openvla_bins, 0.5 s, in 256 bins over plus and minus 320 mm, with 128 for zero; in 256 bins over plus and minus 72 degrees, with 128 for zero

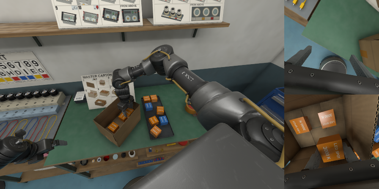R -96 123 733, 7 74 67, 55 -59 59, 57. L -447 274 514, -6 43 90, 88 -40 25, 110. Base. Head -29 45. Camera 760, 0 -70 -71

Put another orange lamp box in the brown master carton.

128 155 156 128 128 128 112 128 128 128 128 128 128 255 128 128 128 128 128
